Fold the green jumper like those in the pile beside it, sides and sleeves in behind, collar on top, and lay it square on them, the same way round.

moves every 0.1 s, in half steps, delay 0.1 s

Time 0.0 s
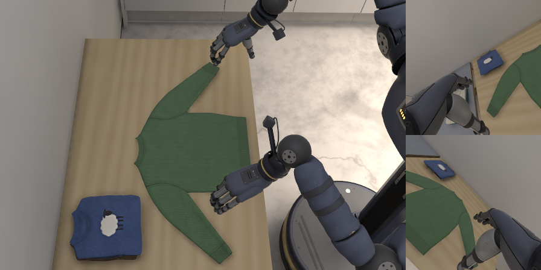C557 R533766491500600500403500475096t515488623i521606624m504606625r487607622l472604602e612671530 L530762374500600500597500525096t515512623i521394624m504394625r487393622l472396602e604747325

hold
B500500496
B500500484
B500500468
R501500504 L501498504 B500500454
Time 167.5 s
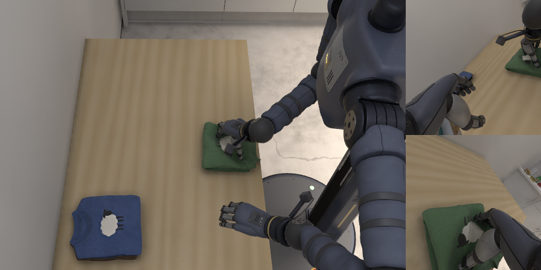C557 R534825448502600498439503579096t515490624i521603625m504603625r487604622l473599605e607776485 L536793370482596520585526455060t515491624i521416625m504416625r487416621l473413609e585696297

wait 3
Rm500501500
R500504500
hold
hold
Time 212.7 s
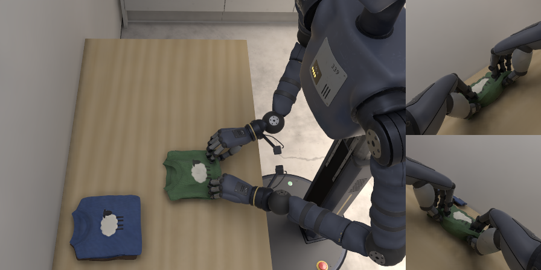C557 R521825435445578471423439481005t517540623i522560625m504560625r487555622l472556609e598766518 L521825411445578530576561479002t516464625i521448626m505446627r487451622l472451610e621769344

R494476499 L496478501t502474490i499515494m500508496
R494474499 L494476499t501482494i499511496m500506497
R494474499498500501500 L493474500499500503500
R493474500499500503500 L493474500
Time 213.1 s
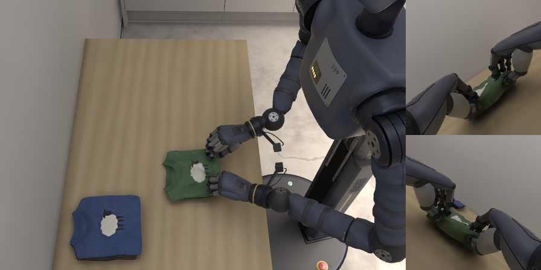C557 R520819434444578471424438480005t517540623i522560625m504560625r487555622l472556609e599765519 L520819411445578530576562479003t516465625i521447626m504446627r487452622l472451610e625769346

R492474498 L492474498499498503500
R492474498499502503500 L493474500
R492474498 L492474498501500502500e502498499
R491476497499500503500 L491474497e493498490
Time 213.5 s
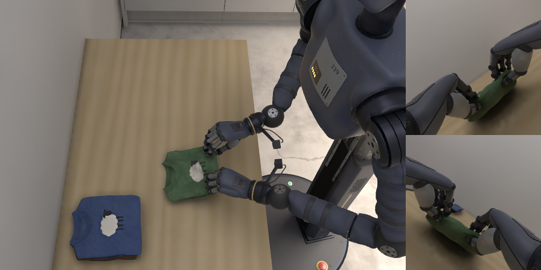C557 R518813434443577472425437481005t517540623i522560625m504560625r487555622l472556609e600765520 L519814411444577529575563479003t515465625i521447626m504446627r487452622l472451610e627769348

R489476495 L488476496499500503500e491498487
R489476498 L489476498e486498483
R489474498 L489474498501500502500e483496478
R489476498499500503500 L489474498501500502500e482494476
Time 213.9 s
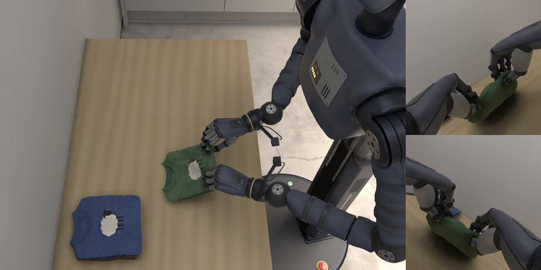C557 R516808434442576471425436481005t517540623i522560625m504560625r487555622l472556609e600765520 L516808410443576530574564480003t515465625i521447626m504446627r487452622l472451610e624768345

R491476497 L488476496e479494475
R488476496 L488476496e479494475
R488476496m500492496 L488476496e477494477
R486476497 L488478496e476494478
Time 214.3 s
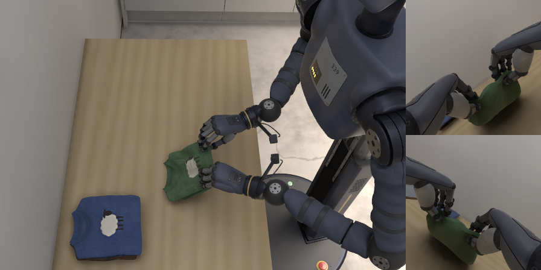C557 R513803433441576471426435481005t517540623i522560625m504560625r487555622l472556609e600765519 L513803409442576530574564479003t515465625i521447626m504446627r487452622l472451610e619767339

R485476495 L485478495e476492478
R485478495 L486478497e474492479
R485478495 L485476495e475492480
R485478495 L485478495e476494482
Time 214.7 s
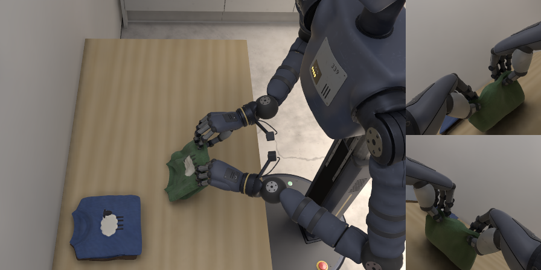C557 R510798432441576471426435481005t517540623i522560625m503560625r487555622l472556609e598766519 L510798408442576530574564480003t515465625i521447626m504446627r487452622l472451610e614765334

R488480496 L486480497e478494485
R489484498 L489484498e482494488
R492488498 L491488497e486496490
R493492497 L493492497e491498494
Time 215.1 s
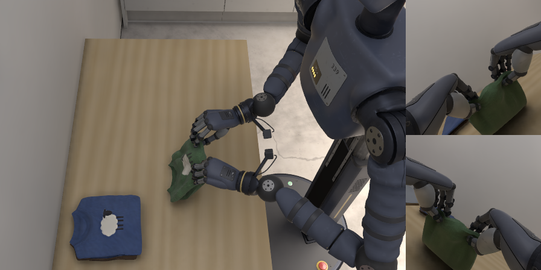C557 R507794431441576471426435481005t517540623i522560625m503560625r487555622l472556609e596767518 L508795408442576530574564479003t515465625i521447626m504446627r487452621l472451610e610764332

R496496498 Le496498498
L500498500
hold
hold
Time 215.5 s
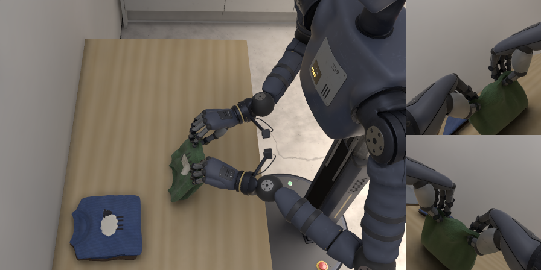C557 R507794431441576471426435481005t517540623i522560625m503560625r487555622l472556609e596767518 L507794407442576530574564479003t515465625i521447626m504446627r487452621l472451610e609764331

hold
hold
hold
hold
hold
hold
hold
R500498500
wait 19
R500494500 L500492500
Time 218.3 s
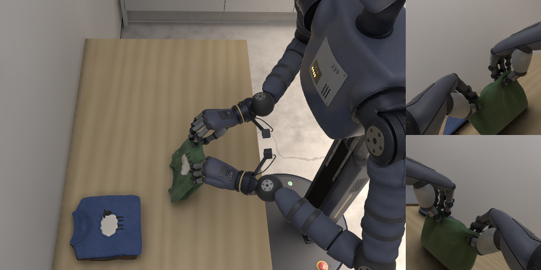C557 R507794431441576471426435481005t517540623i522560625m503560625r487555622l472556609e596767518 L507794407442576530574564479003t515465625i521447626m504446627r487452621l472451610e609764331

R500484500 L499484498
R496476498 L496476498499500503500
R492470496 L492468496
R486464493 L486464493
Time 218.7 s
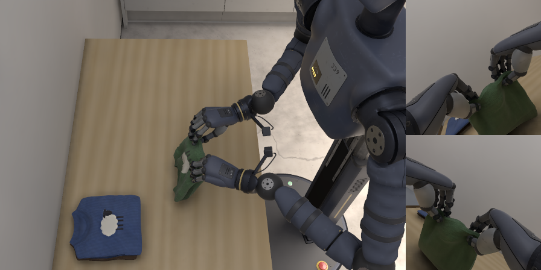C557 R506789430441576471426435481005t517540623i522560625m503560625r487555622l472556609e595767518 L506789407441575529573565479003t515465625i521447626m504446627r487452621l472451610e607763329

R481460489501500502500 L480462487
R474462486 L476462485
R471466485 L472466483
R468472480 L468472480e465480475
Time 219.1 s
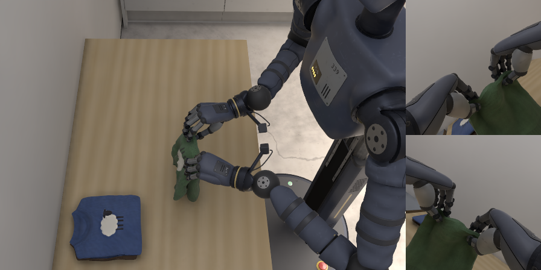C557 R501781427441575472427435481005t517540623i522560625m503560625r487555622l472556609e588769516 L501781404441575529573565479003t515465625i521447626m504446627r487452621l472451610e600759324

R466476477499498498500 L466476477e466478477
R465480475 L465480475e471480481
R464484474 L465482475e473480484
R464486474 L464486474500498500500e474480486
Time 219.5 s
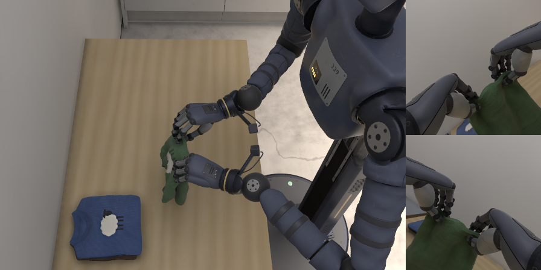C557 R493777422442576471426435480005t517540623i522560625m503560625r487555622l472556609e579772510 L493776399441575530573565479003t515465625i521447626m504446627r487452621l472451610e594754319

R464486474 L462488472e474482486
R462490475 L464488474e475484488
R462490475502498499500 L464490474
R462492475 L462492475
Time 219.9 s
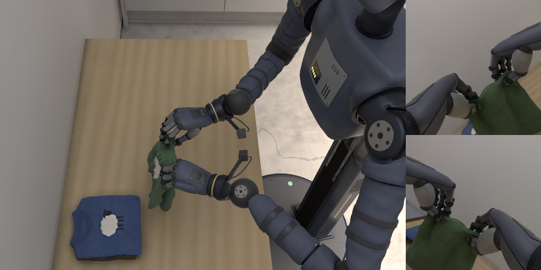C557 R485774416442576471426436479005t517540623i522560625m503560625r487555622l472556609e570774504 L485774393441576529574565480003t515465625i521447626m504446627r487452621l472451610e588750317

R462494475 L462494475499498498500
R460496476 L462496475
R460496476499500498500 L462498475
R460498476499498498500 L462498475502500499500
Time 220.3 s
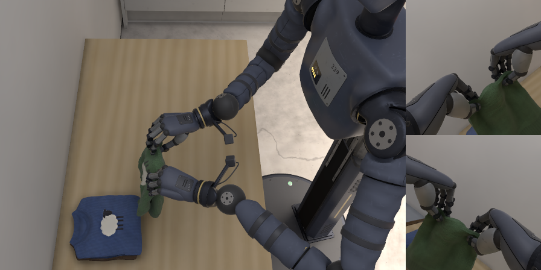C557 R476773411443577471426436479005t517540623i522560625m503560625r487555622l472556609e562774497 L477773387442576528574564480003t515465625i521447626m504446627r487452621l472451610e583747315

R460500476e460492479 L462498475502498499500
R460500476 L460500476
R460500476499500498500 L460500476499498498500
R460498476499498498500e453486483 L460498476
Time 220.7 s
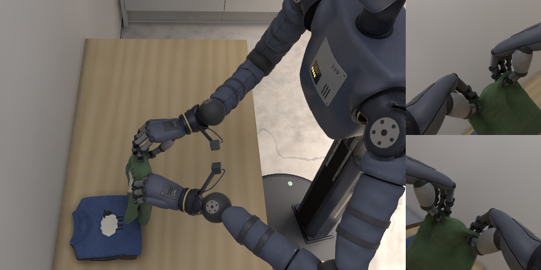C557 R467774405444577470425437479005t517540623i522560625m503560625r487555622l472556609e554772492 L468773381442577528575563482003t515465625i521447626m504446627r487452621l472451610e578744315

R460498476e442480492 L460498476
R460500479e451482487 L460500476
R459500477e463486476 L460498476500498500500
R460498476501498497500e468486473 L461498478501498497500
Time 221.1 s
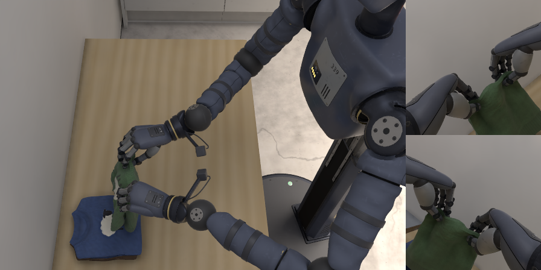C557 R458773400444577469425437478005t517540623i522560625m503560625r487555622l472556609e543769488 L459773376442577528576563482003t515465625i521447626m504446627r487452621l472451610e572741316

R461498478e471486474 L461500478
R460498479e471486474 L460498479t501480493i499512495
R456500481500498500500 L460498479500498500500t501481494i499511496
R457500483499498498500 L459498481499498498500i499512496
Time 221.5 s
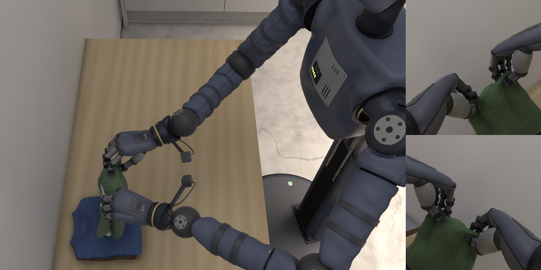C557 R449774395446578469425438477005t517540623i522560625m503560625r487555622l472556609e537765483 L450773371443578527576562483003t515464625i521447626m504446627r487452621l472451610e565737317

R456498484 L458498484499498498500
R457498485 L456500484
R457500485 L457500485
R455502486501498497500 L457502485
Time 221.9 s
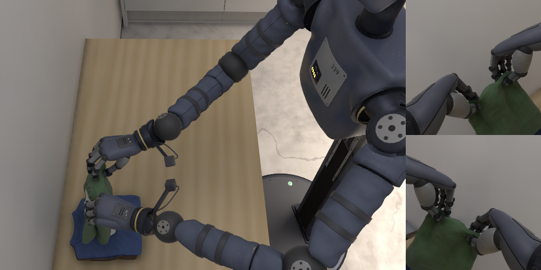C557 R439774391446578468424439477005t517540623i522560625m503560625r487555622l472556609e531761477 L440773367444578527577561483003t515465626i521448626m504446627r487452621l472451610e557733320

R455502486m501492497 L456504488501498497500
R460504490 L460504490
R467506493 L466502491t501479493i499512496
R475502495r500499500 L475502495t501481494i499511496
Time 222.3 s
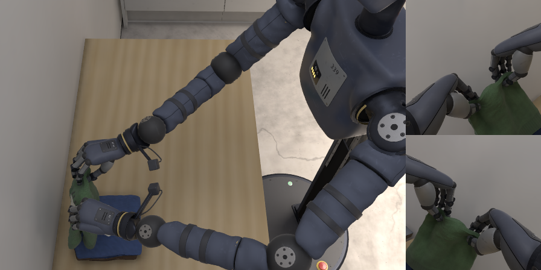C557 R430775388448579468424440476005t517540623i522560625m504560625r487555622l472556609e526756472 L431774365444579526578560484003t515465626i521448626m504446627r487452621l472451610e550730325

R483500497i498484494 L483502497
R491500501 L492502498
R498500501 L498500501
hold
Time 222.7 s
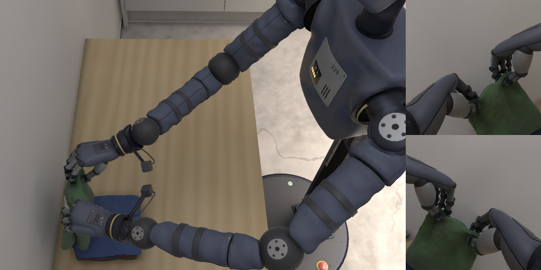C557 R427775388448579468424440476005t517540623i521560625m504560625r487554622l472556609e524755470 L429775365444579526578561484003t515465626i521447626m504446627r487452621l472451610e548729327

hold
hold
hold
hold
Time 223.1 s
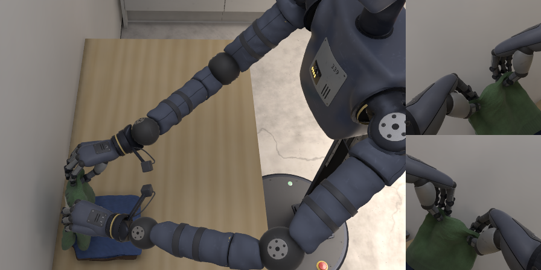C557 R428775388448579468424440476005t517540623i521560625m504560625r487554622l472556609e524755470 L429775365444579526578561484003t515465626i521447626m504446627r487452621l472451610e548729327

hold
hold
hold
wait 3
R497498499 L498498501
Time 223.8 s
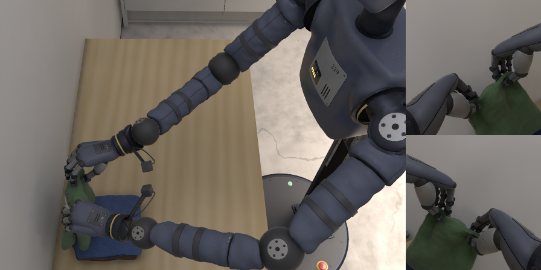C557 R428775388448579468424440476005t517540623i521560625m504560625r487554622l472556609e524755470 L429775365444579526578561484003t515465626i521447626m504446627r487452621l472451610e548729327

R493496500 L493498500
R488494500499500498500 L488496500499500498500
R486494500 L486496500
R486496500 L486498500
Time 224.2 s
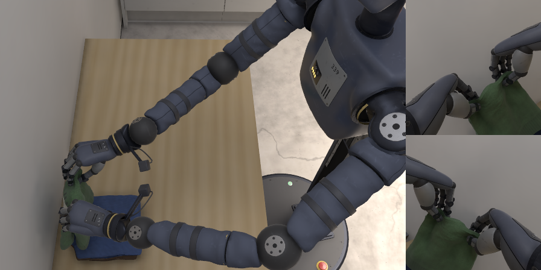C557 R425774388448579468423440476005t517540623i521560625m504560625r487554622l472556609e523753470 L427774364445579526578560484003t515465626i521447626m504446627r487452621l472451610e545727329

R488498500 L491502501502500499500
R501504502 L503506501
R513510501 L512510500
R520514501e508510509 L519514500
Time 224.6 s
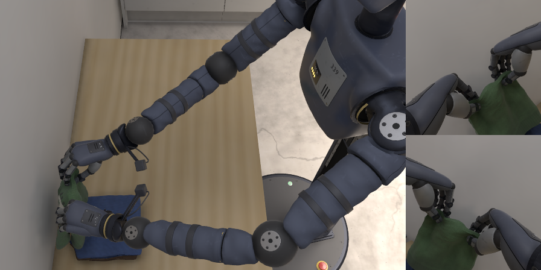C557 R425776388448579468423440476005t517540623i521560625m504560625r487554622l472556609e523754469 L427776365445579527579560484003t515465626i521447626m504446627r487452621l472451610e545728329

R520514501 L520514501
R518514502 L518514502
R518516502 L517514501
R517514501 L517514501
